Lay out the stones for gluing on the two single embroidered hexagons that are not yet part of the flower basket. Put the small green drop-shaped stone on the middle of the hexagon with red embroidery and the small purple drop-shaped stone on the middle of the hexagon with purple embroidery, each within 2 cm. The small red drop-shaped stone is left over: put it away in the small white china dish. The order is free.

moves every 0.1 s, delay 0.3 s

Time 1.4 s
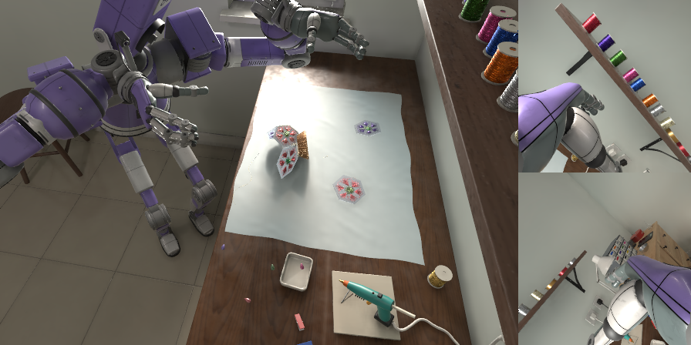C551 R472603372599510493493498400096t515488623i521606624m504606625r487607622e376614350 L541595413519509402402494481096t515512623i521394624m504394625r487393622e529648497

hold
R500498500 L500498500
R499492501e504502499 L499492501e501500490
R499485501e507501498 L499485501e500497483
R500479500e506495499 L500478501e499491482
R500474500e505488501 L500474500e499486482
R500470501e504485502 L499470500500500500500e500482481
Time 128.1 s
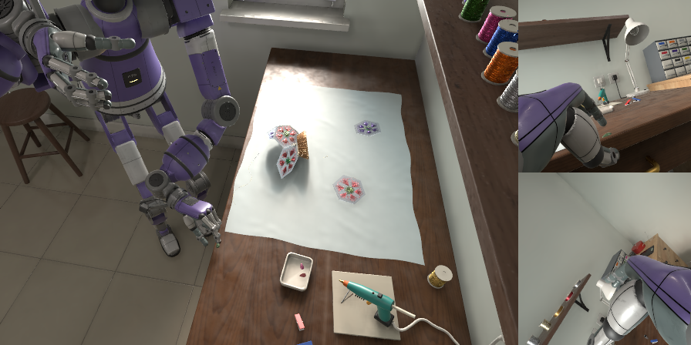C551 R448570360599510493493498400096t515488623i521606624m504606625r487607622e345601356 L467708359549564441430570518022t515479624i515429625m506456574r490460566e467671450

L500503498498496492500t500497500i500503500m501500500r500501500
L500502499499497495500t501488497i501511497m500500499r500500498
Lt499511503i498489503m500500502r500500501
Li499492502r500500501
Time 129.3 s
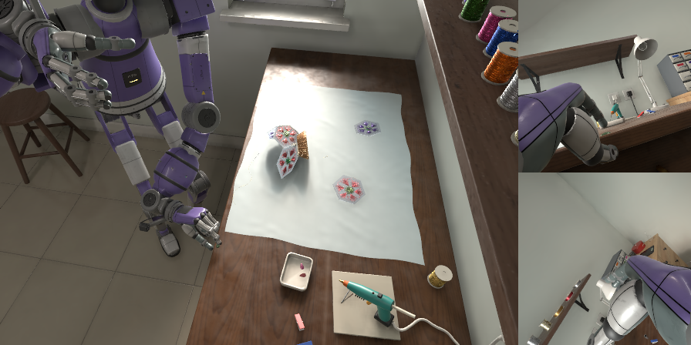C551 R448570360599510493493498400096t515488623i521606624m504606625r487607622e345601356 L468709358565551444443582508019t515477624i515429625m506457575r490460566e456670444

L500504500
L499503500
L499502500
L499502500
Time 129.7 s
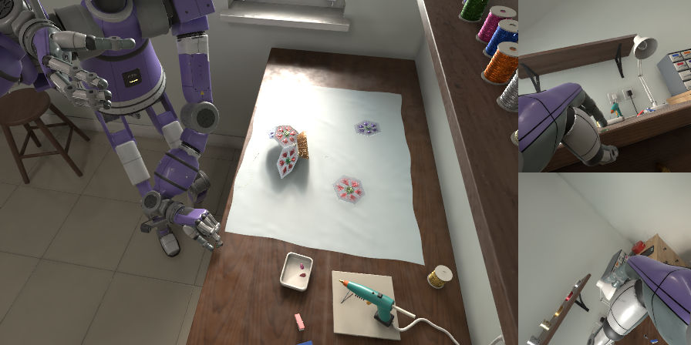C551 R448570360599510493493498400096t515488623i521606624m504606625r487607622e345601356 L469711358565551444443582508020t515477625i515429625m506457575r490460566e455670443

hold
hold
hold
L499499500
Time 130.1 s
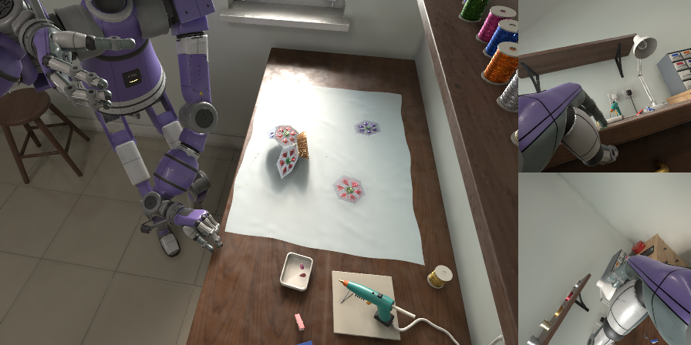C551 R448570360599510493493498400096t515488623i521606624m504606625r487607622e345601356 L468712358565551444443582508020t515477625i515429625m506457575r490460566e454669443

hold
L498499500
hold
L498501500
L498502501
L498502500
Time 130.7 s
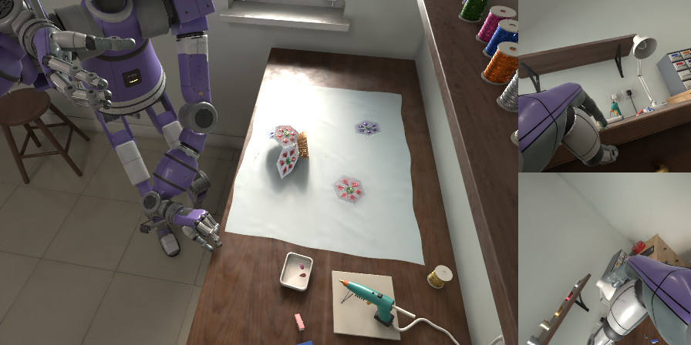C551 R448570360599510493493498400096t515488623i521606624m504606625r487607622e345601356 L468711358565551444443582508020t515477625i515429625m506457575r490460566e454670443

L499501500
hold
hold
Lt501496499i500504499
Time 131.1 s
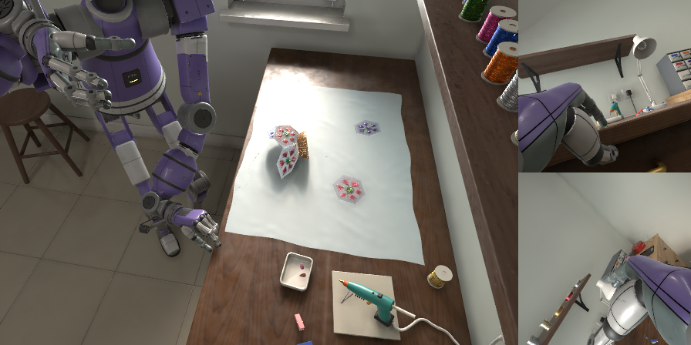C551 R448570360599510493493498400096t515488623i521606624m504606625r487607622e345601356 L467712358565551444443582508020t515477625i515428625m506457575r490460566e453669443

Lt501488498i501511498m500500498r500500498
L501499500t502475493i503524493m500500497r500500497
L501498500t503473490i504528490m500500497r500500497
L501499500t504472486i506534484m500500497r500500497
L501501501t503479488i505531484m500500497r500500497
L501501501t502481490m500500497r500500497
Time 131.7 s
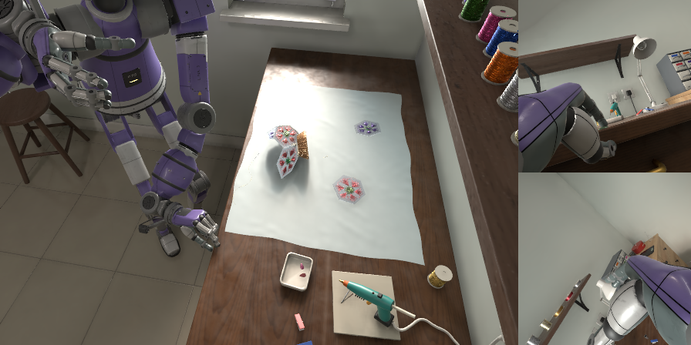C551 R448570360599510493493498400096t515488623i521606624m504606625r487607622e345601356 L467711358565551444443582508006t516465622i516433625m506457573r490460564e453669443

L501501501t502480490i507532483m500500497r500500497
L502501500500500500500t501483492m500500497r500499497
Lt500486494i505529485m500500497
Lt499493497i505523489m500500497r500499498
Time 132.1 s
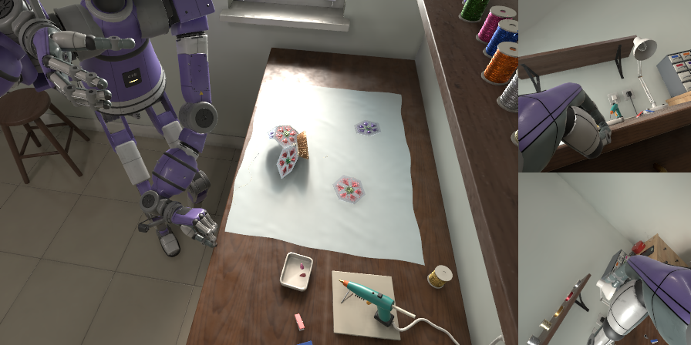C551 R448570360599510493493498400096t515488623i521606624m504606625r487607622e345602356 L467710358565551443443582508000t518451616i517442623m507457568r490460560e454670444

Lt499499500i503514494m500500497r500499498
Lt498506503i502507497m500499498
Lt497509504i501503499r500499499
Lt496510504i499500500m500499499r500499499
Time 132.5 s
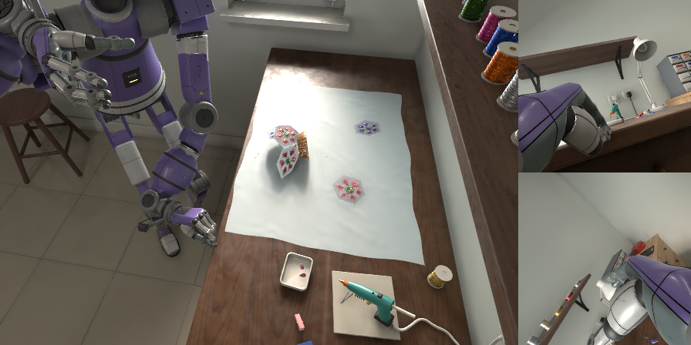C551 R448570360599510493493498400096t515488623i521606624m504606625r487607622e345601356 L467710358565550443443582508000t519450617i516443623m507456565r490459557e455670444

L501500500t498505502i499501500
L500499500t499505502i499498501r500499500
L499497500t500501501i500501500m500500502r500500502
L499496501m500500503r500501503
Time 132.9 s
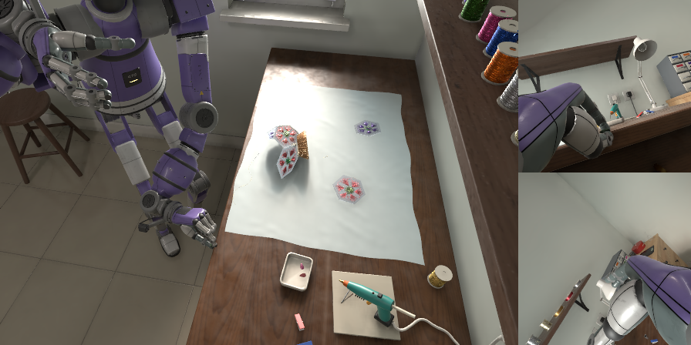C551 R448570360599510493493498400096t515488623i521606624m504606625r487607622e345601356 L467710358565551443443582508000t516458621i517443623m507455563r490457556e455670444

L499496500t500497500i500503500
L499498500t500496499i500504499
Lt499502502i499497502m499501509r500502508
L500500500t499501502i499499502
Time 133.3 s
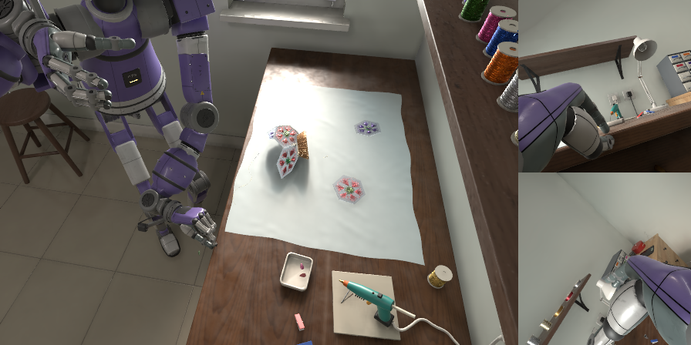C551 R448570360599510493493498400096t515488623i521606624m504606625r487607622e345601356 L467709358565551444443582508000t516461623i516442624m507455565r490458557e456670444

L500499500i500500502
L499496500t500496500i501505500
L498493500500500501500t500495500i501506500
L500492500500501503500t500498500
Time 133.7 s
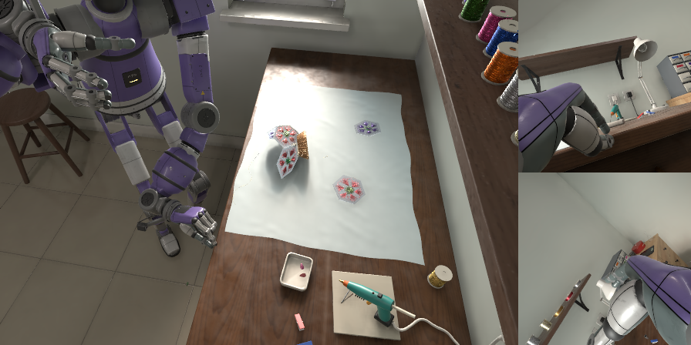C551 R448570360599510493493498400096t515488623i521606624m504606625r487607622e345601356 L467708358565551443443582508000t515462624i516442626m506457573r490460565e456670444

L503491500501501505500t501495499i501507498
L507490499501501508500t501489497i502512496m500500497r500500497
L512489498502501510500t501488496i502511496
L516489497502501511500t500494498i500505498m501500497r500500497
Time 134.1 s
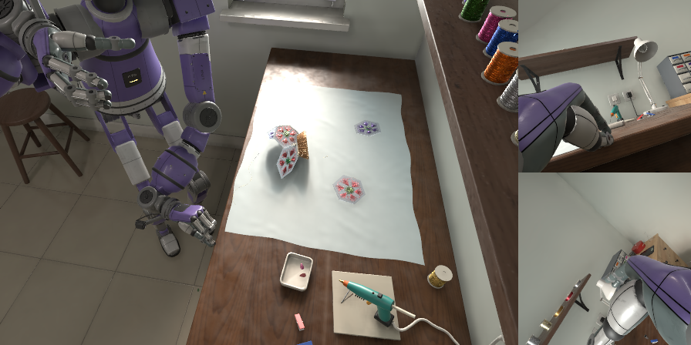C551 R448570360599510493493498400096t515488623i521606624m504606625r487607622e345601356 L466706358563553443441580509000t515459625i517446626m506456574r490460566e459670446

L520490497502501511500t500496498i500505498m501500497r500500497
L521492496501501510500i501505498m500500497
L520494496501501509500r500499498
L516496497501501506500i501504499
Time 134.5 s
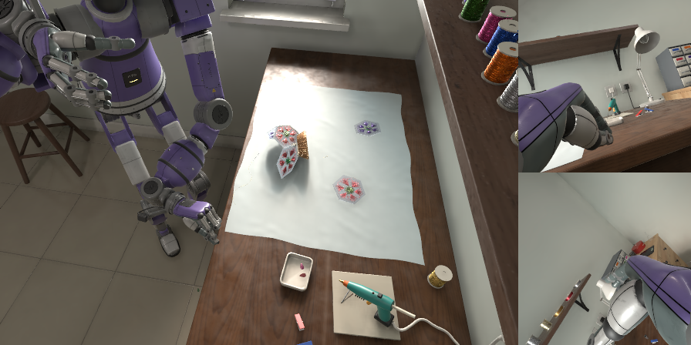C551 R448570360599510493493498400096t515488623i521606624m504606625r487607622e345601356 L471702357554563444430570512000t515458625i516447626m506456571r490460562e468670449

L510498499501501504500
hold
hold
Lt501496499
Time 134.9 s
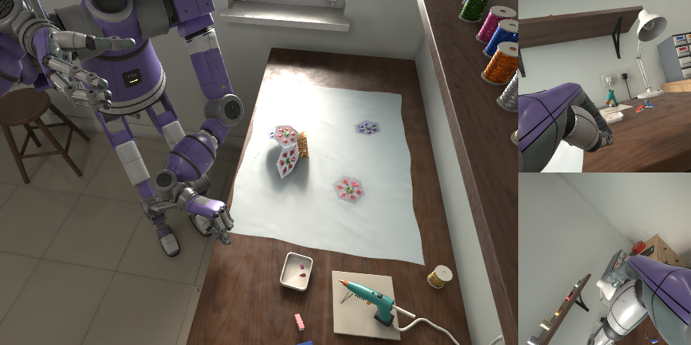C551 R448570360599510493493498400096t515488623i521606624m504606625r487607622e345601356 L478700356546569444423562514000t514458624i517447626m506456568r490459560e474670451

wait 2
Ri498500500m500487500r500495501
Ri496500500m500461491r500472499
Ri495500500m501444468r501440477
Rm502454454r502442452
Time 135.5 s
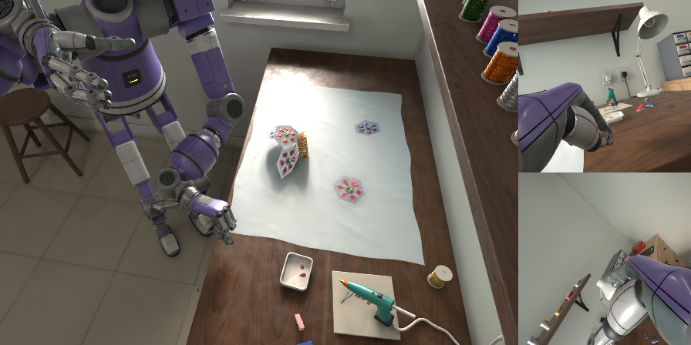C551 R448570360599510493493498400096t515488623i521606624m504606625r487607622e345601356 L479700356545570444422561514000t515458624i517447626m506456568r490459560e475670451

Ri498500500m502477460r505467448
Lt501497498i501504498
Rr500499491 Li501503499
Rm500500498r500500497 Lt500497498
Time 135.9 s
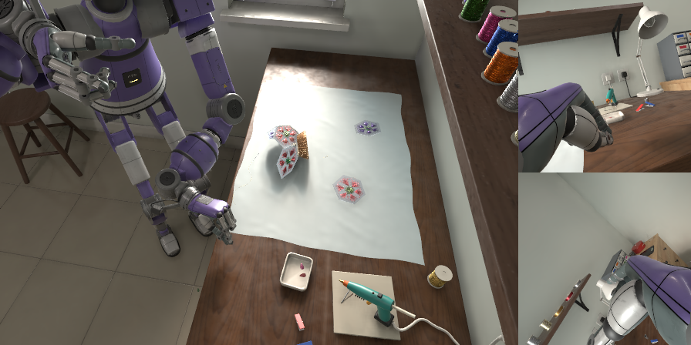C551 R448570360599510493493498400072t515488623i516604624m505546587r490542587e345601356 L479700356545570444422561514000t515458624i517447626m506456568r490459560e475670451

R500501498501500499500t500504501i500496501 L502499499i500503499
R501503495504500498500t500510501i500490501 L507496496499502500500
R503505490508500497500t500511501i500488501 L514491493498505501500e517494502
R504507486512500496500t500511500i500487496 L519486491498507502500e525491504
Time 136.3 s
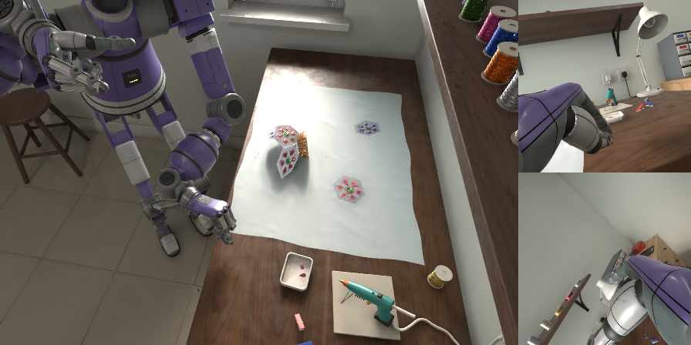C551 R448570360599510493493498400072t515488623i515605624m506543574r490540567e345602356 L479700356545570444422561514000t515458623i518447626m506456568r490459560e475669451

R505510482514501494500t500511495i500487488 L522482491498509503500
R505513479517502493500t500512488i501487483 L523479491498511503500
R505515478518502492500t501512483i501489487 L522477492497512504500
R504516477518502492500t501509487i501490494 L519476493497512504500
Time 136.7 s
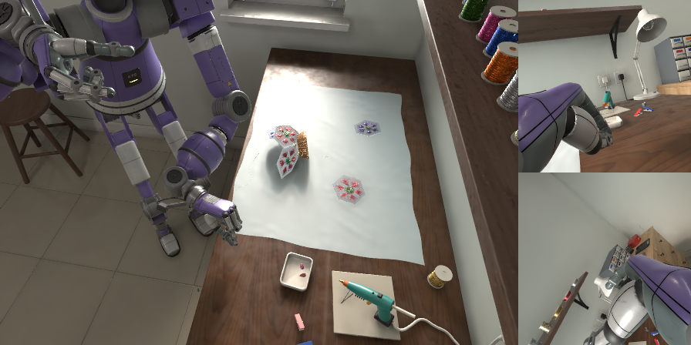C551 R449572355600506494494511401050t515501624i516588623m506544574r490540566e345605356 L484695353540569440422560518000t515459623i517447626m506456568r490459560e483666453

R502518476518502493500t501510493i501490499 L516477496497512504500
R502519476519503493500t500510498i500495500 L513477498497512505500e528484515
R502520478518503493500t500505499i500496500 L508480501498512505500e526484515
R502522477518504492500i500498500 L505480503498512505500e523485516
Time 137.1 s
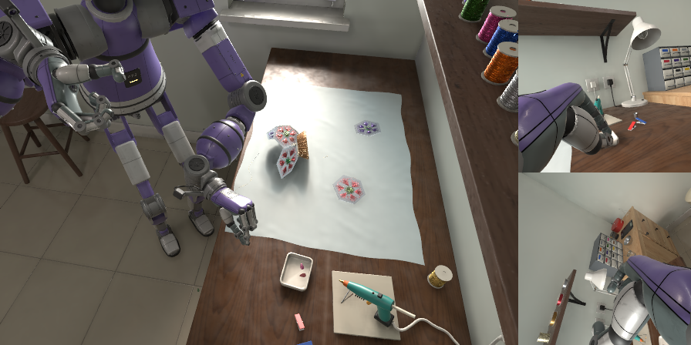C551 R451578346600496492494536407027t517516608i517573608m506544574r490540566e344610356 L492686349525569432423557529000t515459623i517447626m506456568r490459560e495661458

R500523477518504492500 L501482505497512506500e519487517
R499523478518504493500t500502500 L499482506497512506500
R499525479518505493500 L497484508497511506500
R498527479518505493500t500503499i500496498m500500499r500500499 L495486509497511506500
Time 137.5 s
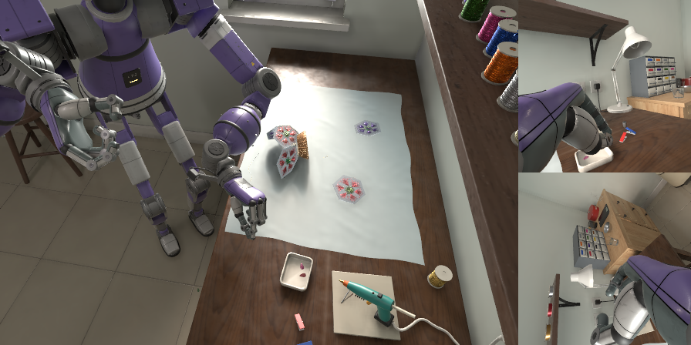C551 R452586336598489485495560420018t517523606i517568608m506543574r490540566e343615357 L495677350508568427425553540000t515459623i517447626m506456568r490459560e505655465

R498528479518505493500t500501500i500499500m500500501 L492488511497511507500
R497529480517506493500t500502499i500498499m500500501 L490489512497511507500
R497530481517506493500t501501501i500502501m500500501 L489491513497510508500
R495531482518506493500r500500501e496507504 L488493514497510508500
